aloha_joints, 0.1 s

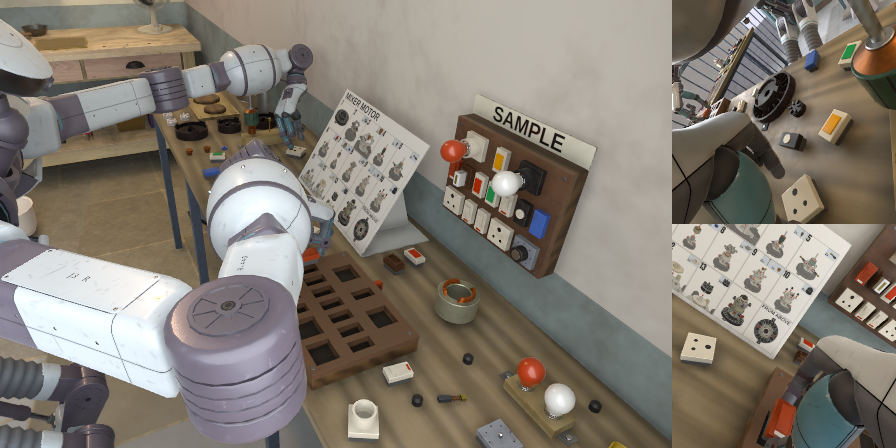R joints 139 56 -101 132 60 -77 81, 646 -149 85, -1 1 -100, 100 0 -1, 25, tips 22 27 153, 22 88 154, 9 56 78. L joints 121 38 -73 31 112 -114 -142, 871 466 57, 20 -21 -96, 74 68 0, 35, tips 21 -19 153, 22 -96 155, 8 -54 93. Torso joints 292. Camera 314 -902 686, 39 74 -54, 90 -44 4
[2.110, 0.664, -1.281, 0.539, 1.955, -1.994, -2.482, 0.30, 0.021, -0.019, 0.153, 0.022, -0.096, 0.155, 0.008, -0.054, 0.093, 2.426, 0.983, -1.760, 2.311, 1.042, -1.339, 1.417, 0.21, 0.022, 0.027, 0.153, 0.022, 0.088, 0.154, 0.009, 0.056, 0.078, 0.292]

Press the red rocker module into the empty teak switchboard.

[2.109, 0.664, -1.281, 0.538, 1.955, -1.995, -2.483, 0.30, 0.022, -0.019, 0.153, 0.022, -0.096, 0.154, 0.008, -0.054, 0.093, 2.410, 0.977, -1.767, 2.312, 1.020, -1.342, 1.423, 0.08, 0.023, 0.041, 0.151, 0.024, 0.075, 0.152, 0.009, 0.055, 0.079, 0.292]
